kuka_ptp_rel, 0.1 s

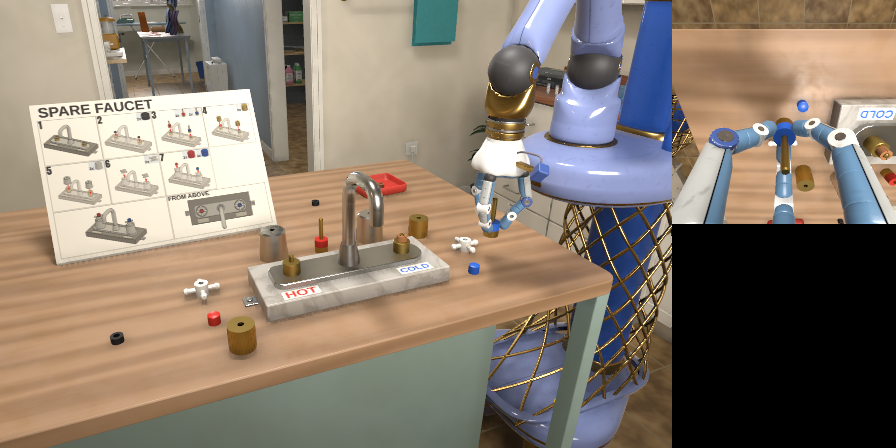R joints -36 38 -10 96 8 45 53, 493 238 931, 1 0 -100, 86 -51 1, 20, tips 0 -18 146, 17 9 146, -15 9 147. Torso joints 580. Base. Camera 1046 881 1290, -34 -84 -41, -93 38 -1

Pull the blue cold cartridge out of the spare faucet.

PTP_REL {A1 -0.78, A2 0.68, A3 0.30, A4 1.84, A5 0.28, A6 -2.53, A7 0.63}
GRIP(5.7)
